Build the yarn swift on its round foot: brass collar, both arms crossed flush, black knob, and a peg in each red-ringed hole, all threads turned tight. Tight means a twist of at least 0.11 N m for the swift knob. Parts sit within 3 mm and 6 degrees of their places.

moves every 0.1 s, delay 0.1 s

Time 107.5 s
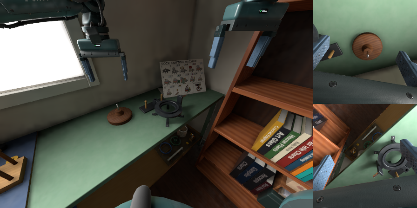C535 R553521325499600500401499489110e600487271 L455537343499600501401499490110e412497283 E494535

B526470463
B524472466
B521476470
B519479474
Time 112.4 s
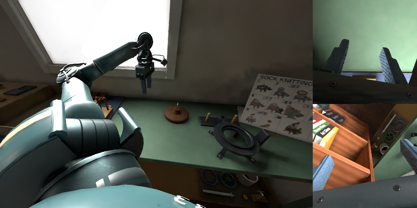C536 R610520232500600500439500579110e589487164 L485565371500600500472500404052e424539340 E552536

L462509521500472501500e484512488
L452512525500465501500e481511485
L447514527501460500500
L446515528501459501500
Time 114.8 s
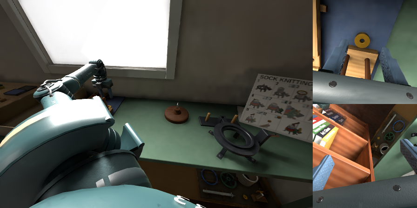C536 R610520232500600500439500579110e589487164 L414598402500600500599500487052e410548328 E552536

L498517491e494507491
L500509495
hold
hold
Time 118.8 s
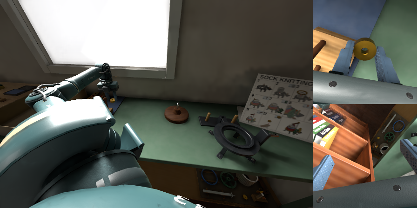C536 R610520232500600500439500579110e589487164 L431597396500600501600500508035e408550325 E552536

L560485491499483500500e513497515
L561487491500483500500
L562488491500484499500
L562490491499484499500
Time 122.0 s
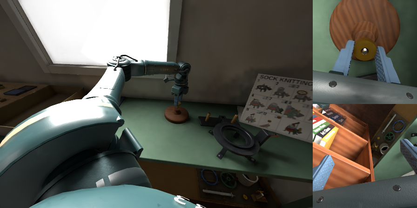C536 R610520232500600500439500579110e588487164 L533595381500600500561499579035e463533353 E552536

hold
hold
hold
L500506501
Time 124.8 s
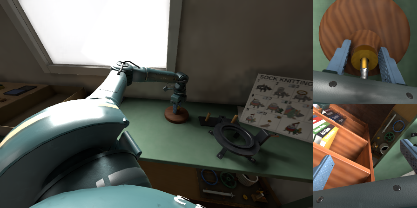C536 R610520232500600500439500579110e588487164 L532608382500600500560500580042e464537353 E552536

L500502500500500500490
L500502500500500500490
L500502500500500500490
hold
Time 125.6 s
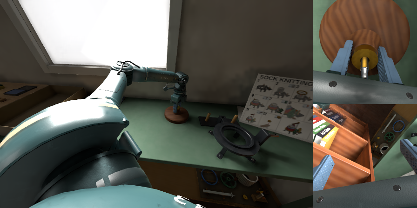C536 R610520232500600500439500579110e589487164 L532608382500600501560499580039e464537354 E552536

L495502494
L489502487
L480502477
L473502468
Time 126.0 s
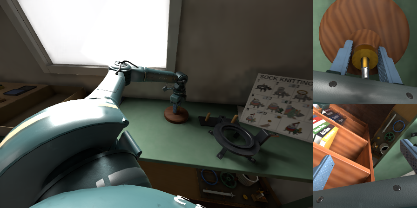C536 R610521232500600500439500579110e588487164 L531608380502600503560497580040e461537353 E552536

L469503465e472499495
L474502470
hold
L493502492497501503514
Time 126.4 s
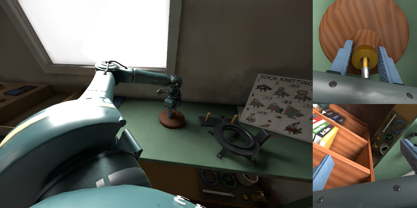C536 R610520232500600500439500579110e588487164 L522608370503600503560496580040e449537351 E552536

L497502496
hold
hold
hold
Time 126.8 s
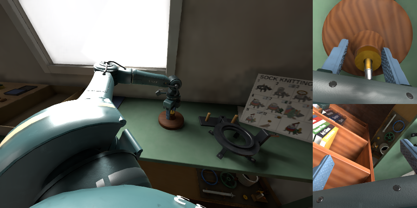C536 R610520232500600500439500579110e589487164 L521608369500600500561500580054e450537351 E552536

hold
hold
hold
L500475501
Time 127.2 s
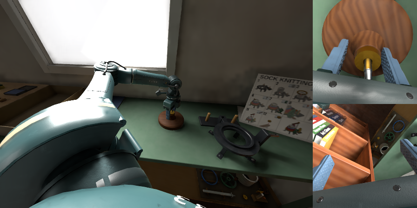C536 R610520232500600500439500579110e588487164 L521608369500600500561500580054e450537351 E552536

L498454501501500500497
L491463502501501500500
L481484505500502501500
L464491509500505501500
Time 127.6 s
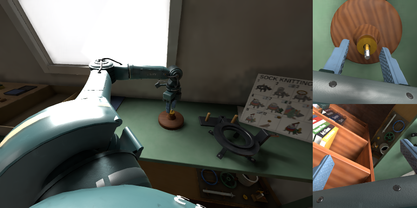C536 R610520232500600500439499579110e588487164 L519595369500600501561499579051e446535351 E552536

L449489511502508502500
L441487510503511503500
L438487509503513503500
L437488508503513503500
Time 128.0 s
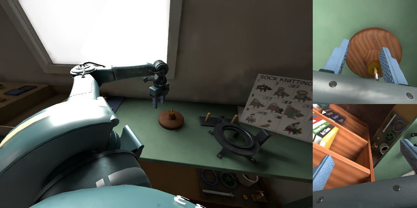C536 R610520232500600500439500579110e589487164 L496590374497600504571499570051e425540341 E552536

L437489506504513503500
L437489505504514503500e465523467
L437490504504514503500
L437492503504513503500e471514463
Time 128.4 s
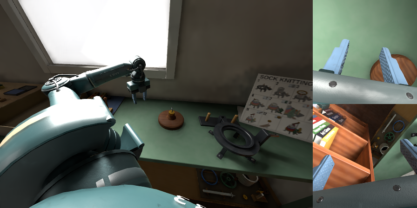C536 R610520232500600500439499579110e589487164 L472585376495599509583499556051e413547331 E552536

L436493502504513503500e471499460
L436493501504513503500e472486458
L436493501504513503500e476489458
L437494501505513502500
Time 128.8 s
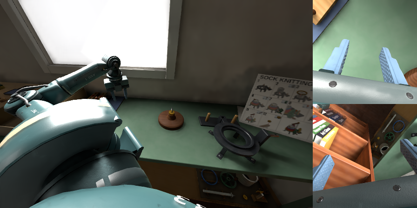C536 R610520232500600500439500579110e588487164 L440581377494598517593499537051e397547308 E552536

L437496500505514502500
L437499499504514502500e490506466
L438502499504513501500e493508470
L439507498505513501500e495508473
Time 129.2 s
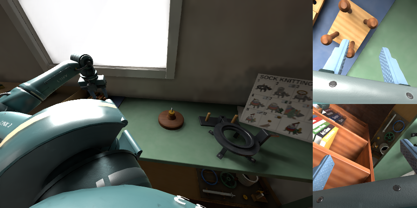C536 R610520232500600500439500579110e588487164 L416580377496597523598500519051e393549296 E552536

L442511498505513501500e497508478
L450517498504512501500e499510484
L459524498504511501500
L471532499504510501500
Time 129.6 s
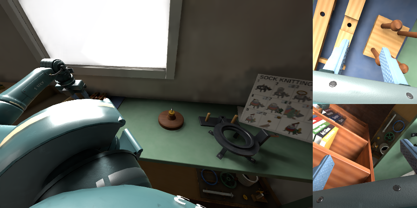C536 R610521232500600500439500579110e589487164 L390585376500595530600499501051e392553287 E552536

L481537499503508500500
L491531500502505500500
L497522500501503500500e502511499
L500511500e502508500
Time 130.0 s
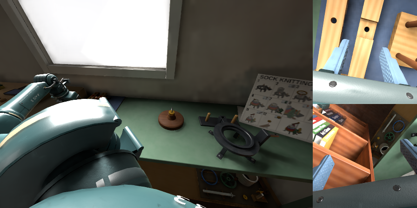C536 R610520232500600500439500579110e589487164 L381600375504594534599500489051e392558283 E552536

hold
hold
hold
L501505499
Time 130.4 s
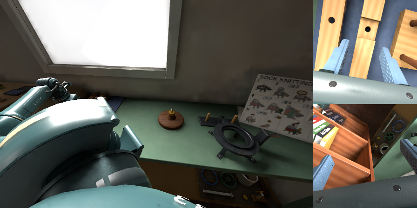C536 R610521232500600500439500579110e589487164 L381603375504594534599500487051e393561283 E552536

L501510498
L501516498
L501520499
L500518499
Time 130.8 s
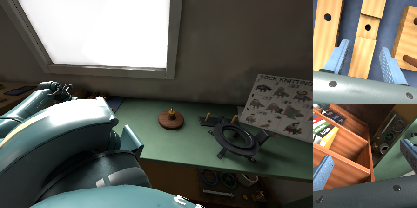C536 R610521232500600500439500579110e589487164 L382609375504594534599500487051e393563282 E552536

L500513499
L500507500
L500502500
hold
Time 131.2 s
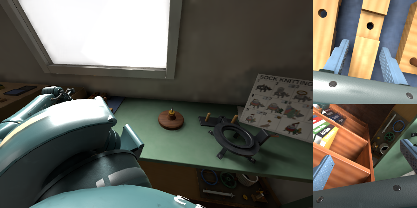C536 R610521232500600500439500579110e589487164 L382613375504594534599500487051e394564282 E552536

L500499500500500500460
L500500500500500500460
L500500500500500500460
L500500500500500500460
hold
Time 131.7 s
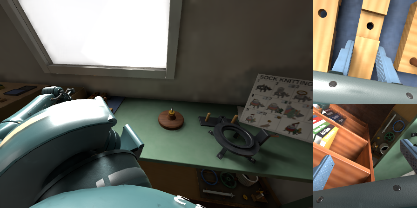C536 R610521232500600500439500579110e589487164 L382613375504594534599500487036e394564282 E552536

hold
hold
hold
hold
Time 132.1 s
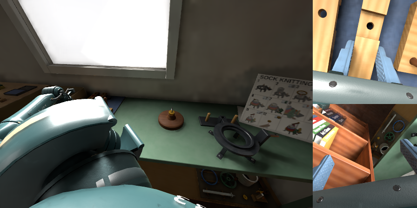C536 R610521232500600500439500579110e589487164 L382613375504594534599500487035e394564282 E552536

hold
L500485500e499497501
L500472500e498493500
L500471498
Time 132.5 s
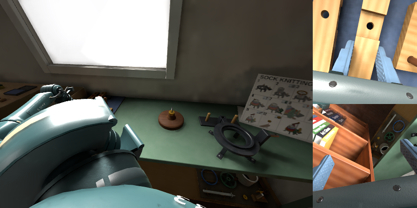C536 R610520232500600500439500579110e589487164 L382608374504594534599500487035e394563282 E552536

L500475494
L503469492
L509461491e497488493
L521461493e498490495
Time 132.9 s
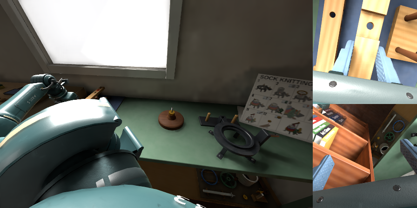C536 R610520232500600500439500579110e589487164 L383593371504594534599500488035e392557280 E552536

L534466495
L545475497500501500500
L554482497
L559488496500498500500e500499508
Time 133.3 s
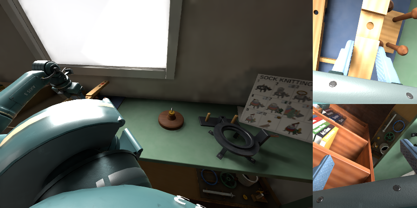C536 R610521232500600500439500579110e589487164 L402582370504594534599501487035e391553280 E552536

L561492496500496500500e501501514
L561495497500493499500
L561497497500490499500
L561499496500488499500e504492532
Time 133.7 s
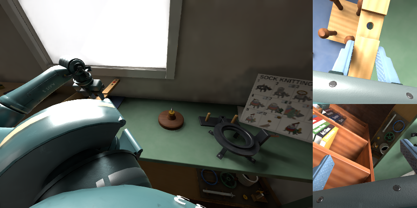C536 R610520232500600500439500579110e589487164 L425579368501594534600501496035e391552285 E552536

L561500496500487500500e507493540
L560501496500487499500e513490547
L560502496500487499500e519490553
L560503496500487500500
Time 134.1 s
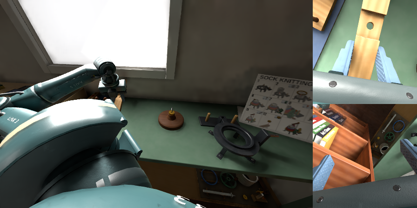C536 R610521232500600500439500579110e589487164 L452579366494594534599501516035e395548302 E552536

L561503496500487500500
L561504496500486499500
L560505496500486499500
L560505496500487500500
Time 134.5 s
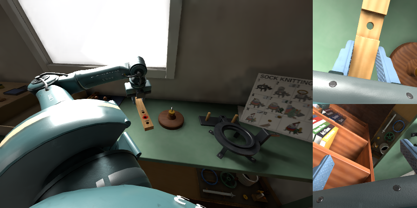C536 R610520232500600500439500579110e588487164 L482581364486594531592501539035e416541334 E552536

L561505496500487500500e562493542
L561506496500487499500e565492534
L560507496501489499500e565495527
L559508496501492500500e562496519
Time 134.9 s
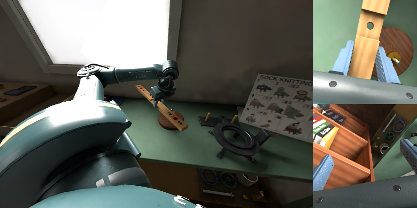C536 R610521232500600500439500579110e589487164 L508584362480594528583501556035e444539350 E552536

L555508496501494500500e557499513
L541505498e541502507
L525504498500499499500e525500502
L511502499
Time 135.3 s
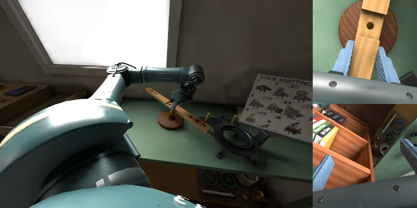C536 R610521232500600500439500579110e589487164 L527588361479594527579501561035e463540354 E552536

L504499500
hold
hold
L499503502
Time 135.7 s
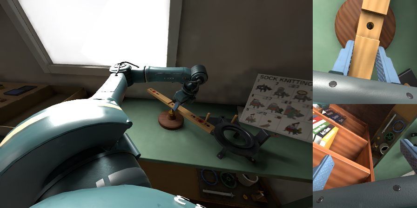C536 R610520232500600500439500579110e589487164 L528587361479594527579500561035e464539354 E552536

L499506503
L500505502
L500504500
L500505499
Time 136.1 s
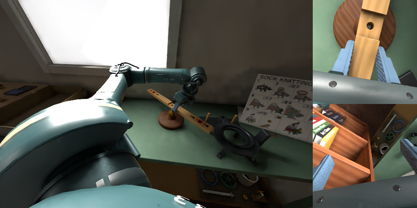C536 R610520232500600500439500579110e588487164 L528590362479594527579500561035e464540354 E552536

L500507500
L500508500
L500508500
L500505500
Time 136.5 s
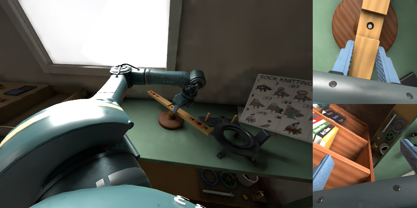C536 R610520232500600500439500579110e588487164 L528593362479594527579500561035e464541354 E552536

hold
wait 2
L500500500
L500501500
hold
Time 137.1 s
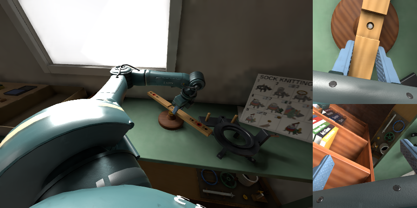C536 R610520232500600500439500579110e589487164 L528594362479594527579500561035e464541354 E552536

L499501499
hold
L500500499
L501500499
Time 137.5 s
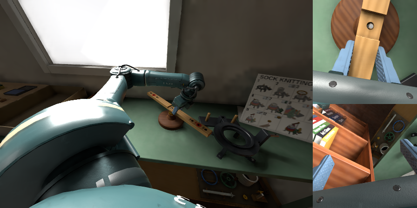C536 R610521232500600500439500579110e588487164 L528595362479594527579500561035e464542354 E552536

L502501500
L501501501
L500500502
L499500501
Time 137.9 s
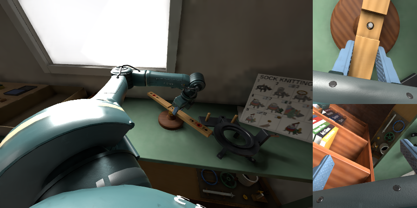C536 R610520232500600500439500579110e589487164 L528595362479594526579500561035e464542354 E552536

L499500499
hold
hold
hold
L500504500
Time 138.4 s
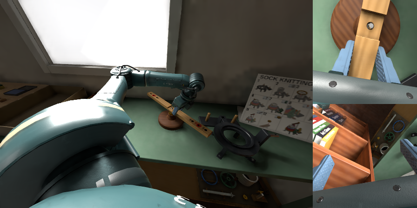C536 R610520232500600500439500579110e588487164 L528595362479594527579500561035e464542354 E552536

L500508500
L500509500
L500507500
L500504500
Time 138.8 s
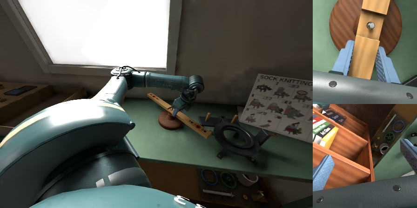C536 R610520232500600500439500579110e588487164 L528599362479594527579500561035e464543354 E552536

hold
hold
L500500500500500500517
hold
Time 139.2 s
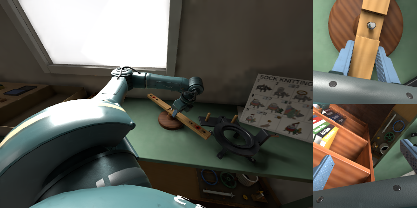C536 R610521232500600500439500579110e589487164 L528599362479594527579500561037e464543354 E552536

hold
hold
hold
hold
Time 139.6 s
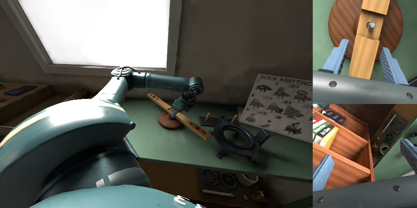C536 R610521232500600500439500579110e589487164 L528599362479594527579500561052e464543354 E552536

hold
hold
hold
L500487500
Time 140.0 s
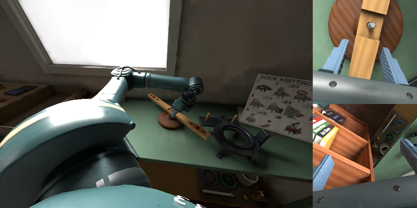C536 R610520232500600500439500579110e589487164 L528599362479594527579500561052e464543354 E552536

L499475500
L493477500
L484486501500501500500
L469486504500503500500
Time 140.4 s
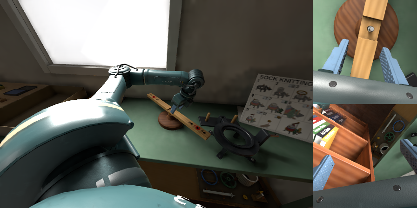C536 R610521232500600500439500579110e588487164 L524591362479594527579500561052e460541353 E552536

L456482505500505500500
L448482505500506500500
L445484505500507501500
L443486506500508501500
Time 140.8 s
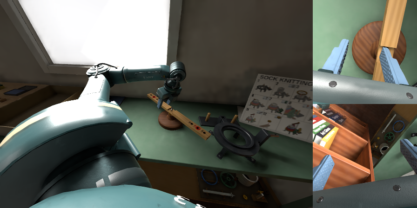C536 R610521232500600500439499579110e589487164 L503583364482594529585500553052e438540348 E552536

L443488506500508500500
L443490505500508500500
L442492505500508501500e450508458
L442494506500508501500e456512455
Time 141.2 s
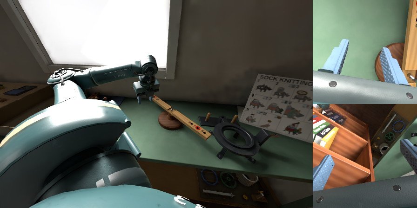C536 R610520232500600500439499579110e589487164 L481579367485594531590500544052e419541336 E552536

L443496506500508500500
L442497506500508500500
L441498506500508501500
L442499506500509501500e478511453
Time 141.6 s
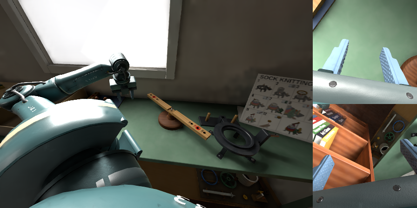C536 R610520232500600500439500579110e589487164 L452577370490594532595500531052e398546310 E552536

L442500506501509500500e484512456
L442502506501508500500e488510460
L442503506500508501500e492508467
L442504507500509501500e495506473
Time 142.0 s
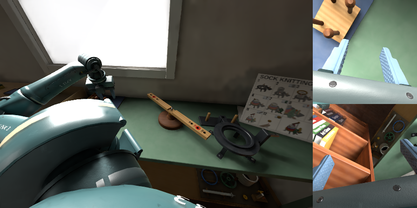C536 R610520232500600500439499579110e588487164 L426578372494594534598500519052e392551293 E552536

L442506506500509500500e497505478
L442508506501508500500e498505482
L442510506501508501500e499504488
L444512506501508501500e500504495
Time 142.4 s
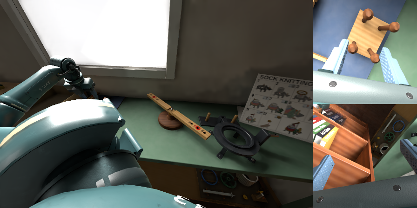C536 R610520232500600500439500579110e589487164 L403581374498594534600499508052e391553286 E552536

L444514506500508501500e501504499
L446518506500508501500
L449523506501509500500
L456529505501508500500
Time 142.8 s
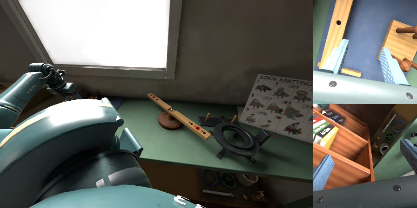C536 R610521232500600500439500579110e589487164 L376590377503594535600499493052e392555286 E552536

L464532504500506501500
L476528504500504501500
L487520503500502501500
L495510502
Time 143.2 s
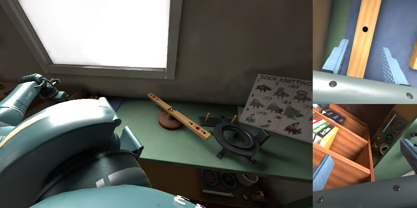C536 R610521232500600500439500579110e589487164 L365602378505594534599500487052e393557291 E552536

hold
hold
hold
L501505498e501507498
